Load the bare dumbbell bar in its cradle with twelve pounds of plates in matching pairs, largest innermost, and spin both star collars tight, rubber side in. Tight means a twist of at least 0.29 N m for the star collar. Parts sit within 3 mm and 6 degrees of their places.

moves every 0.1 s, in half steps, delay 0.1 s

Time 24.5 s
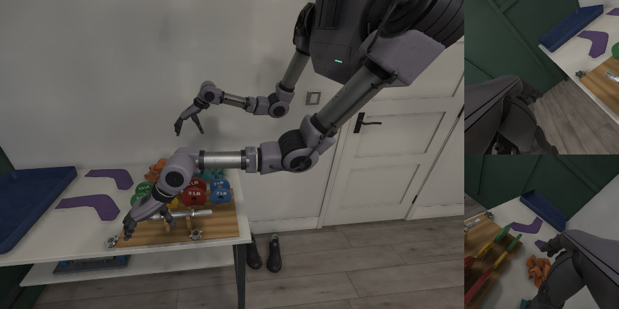C530 R446610494500600500400500491096t515488623i526605624m505606625r484606622l460602603e549579493 L437627365500600500600500509096t515512623i526395624m505394625r484394622l460398603e541572377

hold
B500501498
B500502495
B499504489
B499506483
B499509477
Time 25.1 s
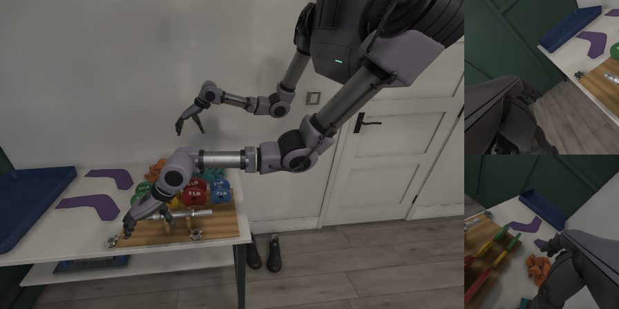C530 R447610496500600500400500493096t515488623i526605624m505606625r484606622l460602603e550579492 L436626366500600500600500507096t515512623i526395624m505394625r484394622l460398603e540572377

B499511472
B498513467
B498514462
B498516457
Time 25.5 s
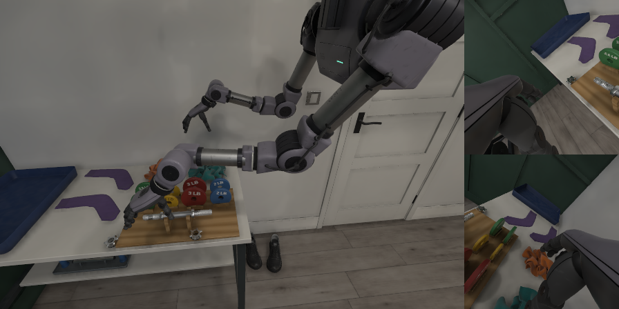C530 R455610502500600500400500501096t515488623i526605624m505606625r484606622l460602603e558579491 L434626375500600500600500499096t515512623i526395624m505394625r484394622l460398603e538572376

B498518452
B497520447
B497522443
B498523439
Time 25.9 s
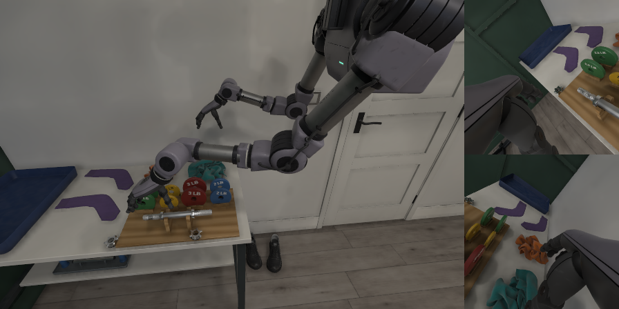C530 R471610513500600500401500515096t515488623i526605624m505606625r484606622l460602603e570579486 L431626389500600500599500485096t515512623i526395624m505394625r484394622l460398603e534572376

B498525434
B497526432
B497527430
B497528425
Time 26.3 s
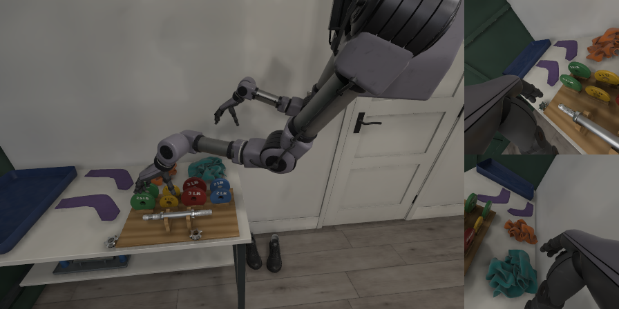C530 R493610523500600500406500534096t515488623i526605624m505606625r484606622l460602603e586579478 L430626410500600500594500466096t515512623i526395624m505394625r484394622l460398603e529572376

B498529422
B498531420
B497531419
B497532416
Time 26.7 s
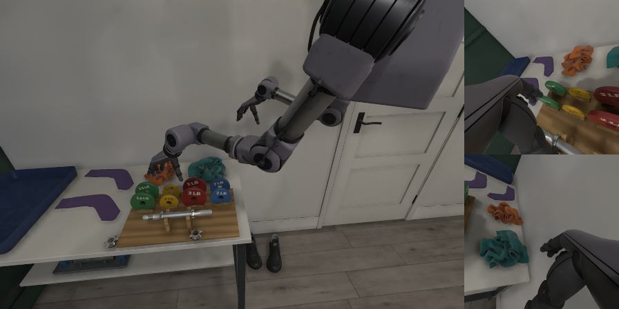C530 R519610528500600500415500553096t515488623i526605624m505606625r484606622l460602603e602579463 L434627430500600500585500447096t515512623i526395624m505394625r484394622l460398603e523572378

B497532417
B497532416
B497533414
B497532415
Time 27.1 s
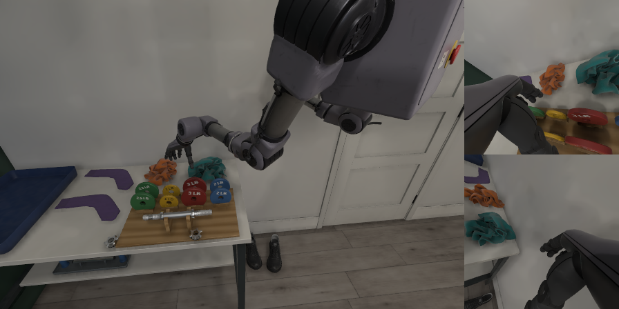C530 R555610527500600500434500575096t515488623i526605624m505606625r484606622l460602603e615579443 L446626457500600500566500425096t515512623i526395624m505394625r484394622l460398603e517572381

B498532416
B498532414
B497531418
B497531418
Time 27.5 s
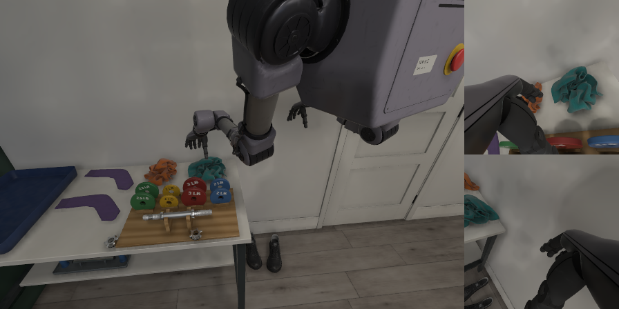C530 R586610517500600500455500589096t515488623i526605624m505606625r484606622l460602603e623579421 L463627478500600500545500411096t515512623i526395624m505394625r484394622l460398603e512572386

B497530421
B497529423
B497528426
B498527429
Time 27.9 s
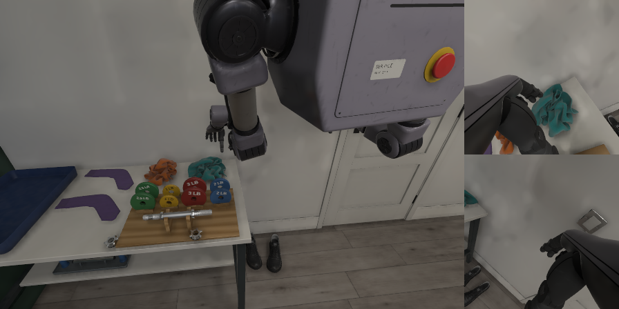C530 R613610500500600500478500598096t515488623i526605624m505606625r484606622l460602603e625579398 L484626493500600500521500402096t515512623i526395624m505394625r484394622l460398603e509572392

B498527430
B497526433
B497524438
B498521443
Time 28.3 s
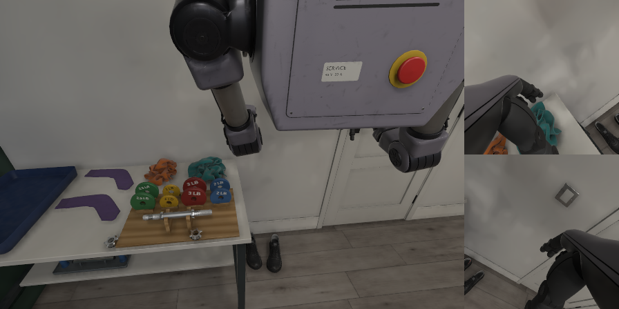C530 R632610481500600500500500600096t515488623i526605624m505606625r484606622l460602603e622579379 L504626501500600500500500400096t515512623i526395624m505394625r484394622l460398603e507572397

B498520447
B498518451
B498517456
B498515461
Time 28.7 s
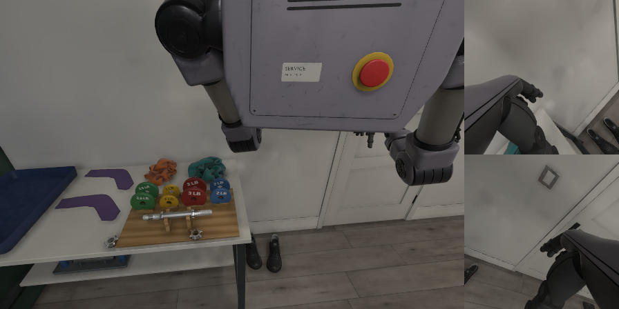C530 R644610464500600500516500599096t515488623i526605624m505606625r484606622l460602603e617579364 L521627505500600500484500401096t515512623i526395624m505394625r484394622l460398603e507572401

B498513465
B498511470
B499509476
B500505481
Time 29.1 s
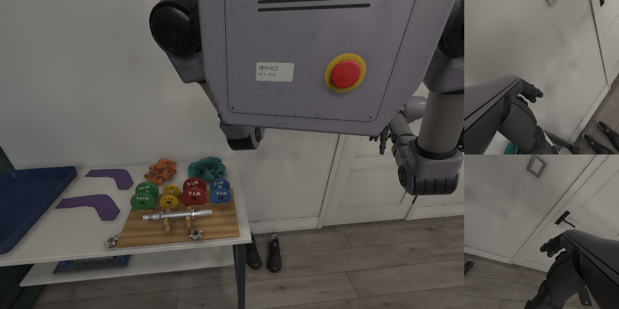C530 R650610451500600500527500596096t515488623i526605624m505606625r484606622l460602603e612579355 L532627505500600500473500404096t515512623i526395624m505394625r484394622l460398603e507572404

B501501487
B501499493
hold
hold
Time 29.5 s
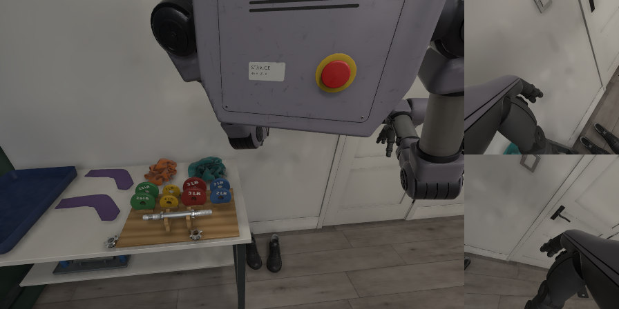C530 R653610446500600500531500595096t515488623i526605624m505606625r484606622l460602603e611579352 L538626506500600500469500405096t515512623i526395624m505394625r484394622l460398603e508572405

L468500502498496499500t500499500i500501500m500501500r500501500l500501500
L435500504497494501500t500496501i500504501m500504500r500505500l501503502
L411500501496492502500t500493501i499507501m500508500r501508500l501505503
L406500498496490500500t500491501i499509501m500510500r501510500l502507504
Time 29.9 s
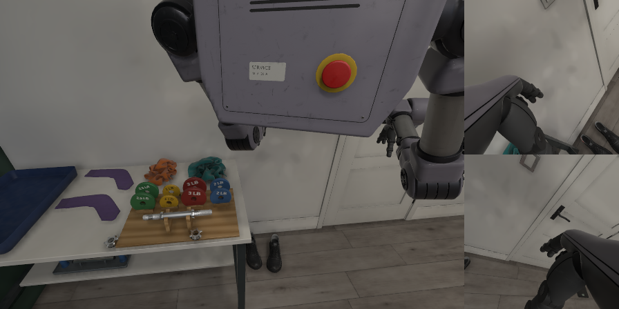C530 R653610446500600500531500595096t515488623i526605624m505606625r484606622l460602603e611579352 L531627506500600499471499404096t515510623i526396625m505395625r484396622l461399604e504574405

L402500485496490500500t500489500i499510500m500511500r501510500l502507503
L404500470495490501500t500489500i499510500m500511500r501510500l502507503
L410502452495490501500t500489500i499510500m500511500r501510500l502508502
L417500444495490501500t500489500i499510500m500511500r501511500l502509502
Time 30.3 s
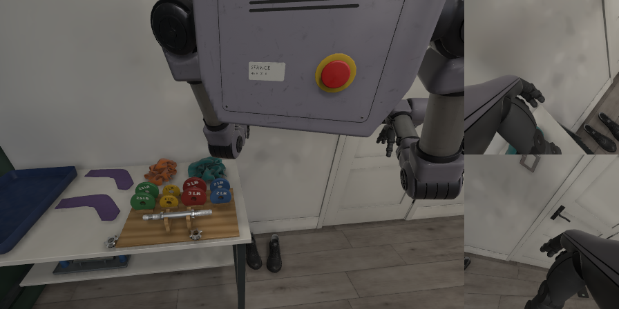C530 R653610446500600500531500595096t515488623i526605624m505606625r484606622l460602603e611579352 L510626502500600496478496402074t515498624i525409626m505409625r485408622l462408608e491579401

L419500441495490501500t500489500i499511500m500511500r501511500l502510501
L421500440496490500500t500495500i499506500m500503500r501506500l501506500
L418502438495490501500t500491499i500504499m500502499r500505500l501506500
L419502437495490501500t500501500i500501500m500501500r500501500l500499500
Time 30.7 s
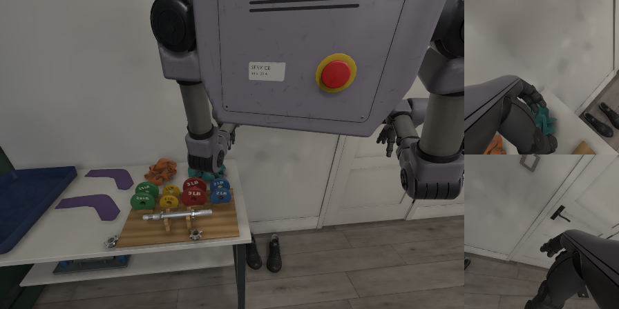C530 R653610446500600500531500595096t515488623i526605624m505606625r484606622l460602603e611579352 L493626489500600493486493401050t515485624i523421626m505421625r486421622l465420610e476583389

L421500440495490501500t500499500i500503500m500505500r500503500l500501500
L420504439495490501500t500499500l501503500
L421516440496490500500t501485498i499507499
L425528442496490500500t500499500i500501500l500499500
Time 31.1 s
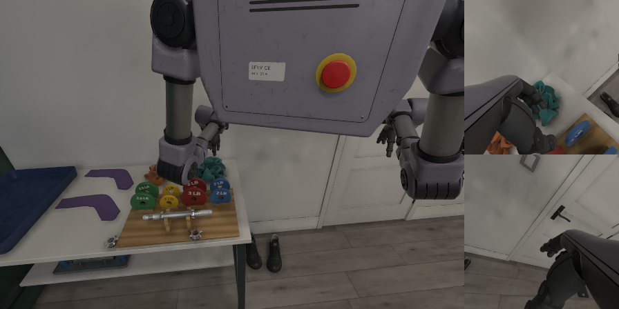C530 R653610446500600500531500595096t515488623i526605624m505606625r484606622l460602603e611579352 L475627475500599489494489401045t515483624i523424626m505424625r487424622l465422610e457582377

L430544445495490501500t500502500l500501500
L434558450495490501500t499506501
L442568457496490500500
L447574460496490500500
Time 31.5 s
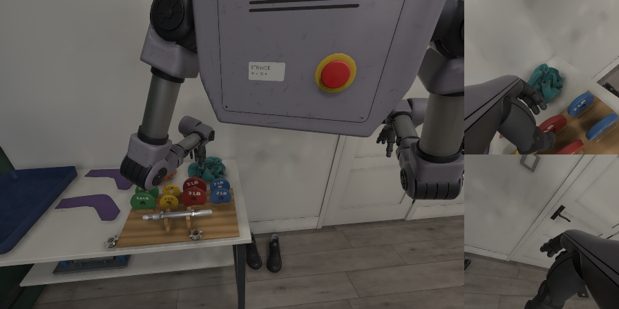C530 R653610446500600500531500595096t515488623i526605624m505606625r484606622l460602603e611579352 L461634464500599486500486401040t515480624i523426625m505425625r487424622l466423610e441576366

L456570465496490500500
L463562472497492501500
L479546485
L492532493
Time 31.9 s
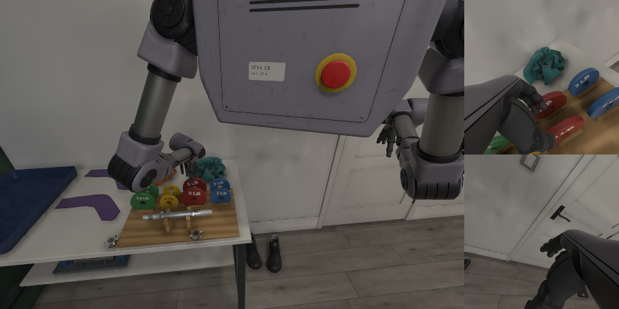C530 R653610446500600500531500595096t515488623i526605624m505606625r484606622l460602603e611579352 L451649455502598483508483402042t515482624i523425626m505425625r487425622l466424610e437574362

L500516500499500502500
hold
hold
hold
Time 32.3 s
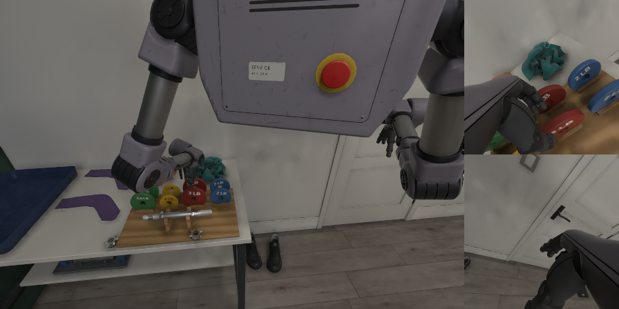C530 R653610446500600500531500595096t515488623i526605624m505606625r484606622l460602603e611579352 L449655454501598482509482402042t515482624i523425626m505425625r487425622l466424610e439575363

hold
hold
L502500501
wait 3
L501518498t500496500i500504500m500503500r500504500l500501500
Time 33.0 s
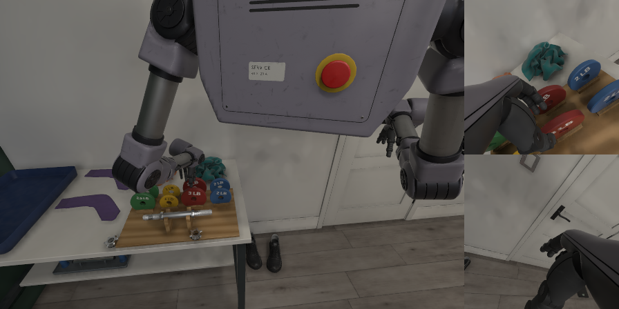C530 R653610446500600500531500595096t515488623i526605624m505606625r484606622l460602603e611579352 L449655454501598482509482402042t515482624i523425626m505425625r487425622l466424610e439575363

L500540496t500495500i499505500m500505500r500505500l501503500
L500548496t500495500i499505500r500505500
L499546497t500499500i500501500m500499500r500504500l501504500
L499540502t501491498i500505499m500502500l501504500
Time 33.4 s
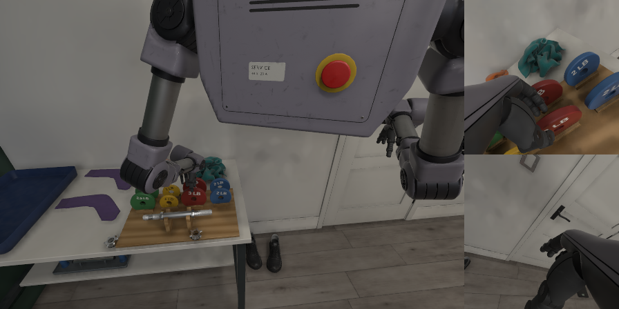C530 R653610446500600500531500595096t515488623i526605624m505606625r484606622l460602603e611579352 L449662453501598482509482402033t515477624i523430626m505429625r487429622l466427610e443577364

L500536500t500499500i500502500m500501500l500500499
L500520500t500497500i500505500m500505500r500504500l500502500
L500508500t499499501i500504500m500505500r500505500l501504500
L500502500t500497500i500505500r500505500
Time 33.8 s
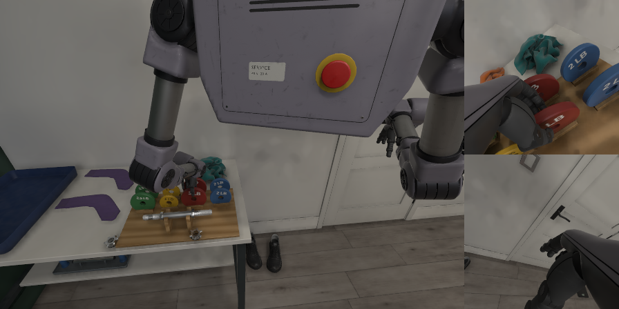C530 R653610446500600500531500595096t515488623i526605624m505606625r484606622l460602603e611579352 L449669454501598482509482402026t515473624i522434625m505432625r487433622l467430609e447579367

L500502500t500496500i500505500m500505500r500505500l501505500
Lt500496500i500504500m500505500r500505500l501506500
Li500501500m500505500r500505500l501506500
Lt500501500m500505500r500505500l501506500
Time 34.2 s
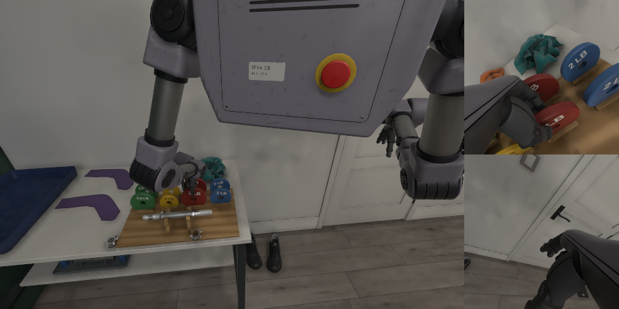C530 R653610446500600500531500595096t515488623i526605624m505606625r484606622l460602603e611579352 L449670454501598482509482402016t515470624i522439626m505438625r488439622l469437610e447579367

Lt500499500i500501500m500501500r500501500l501505500
Lt501485495i499509497m500503498r500503499
Lt503470488i499515494m500506497r500505498
Lt505463483i498520492m500509496r501507497
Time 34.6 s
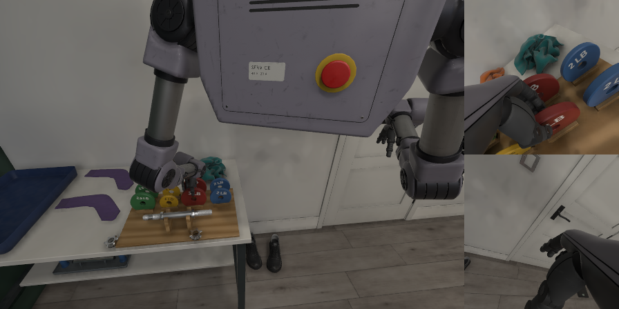C530 R653610446500600500531500595096t515488623i526605624m505606625r484606622l460602603e611579352 L449670454501598482509482402014t515468624i522440625m505440625r488441622l470443610e447579367

Lm500509496
Lm500510496l500501500
L499500497
hold
Li498520491
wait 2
L499498497500498500500
L499496497503498499500
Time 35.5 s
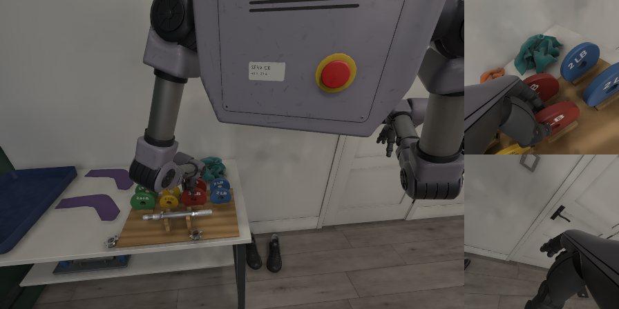C530 R653610446500600500531500595096t515488623i526605624m505606625r484606622l460602603e611579352 L449670454501598482509482402012t515467624i522441625m505440625r488441622l470444610e447579367

L501490498504500500500
L500482500506500501500
L499472502511500502500
L498462503513500501500
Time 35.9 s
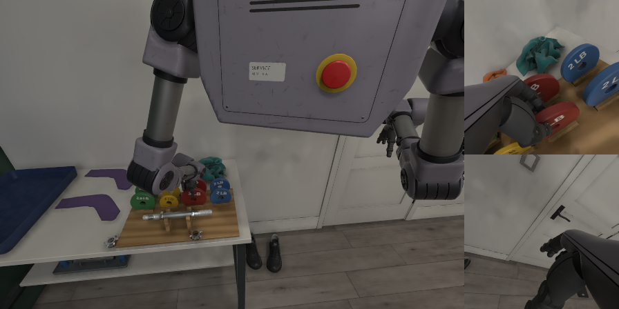C530 R653610446500600500531500595096t515488623i526605624m505606625r484606622l460602603e611579352 L449668453501599486509486401012t515467624i522440625m505440625r488441622l470444610e446579365

L501450503512504500500
L500446504511508502500
L500450504506516501500
L499454502503522499500
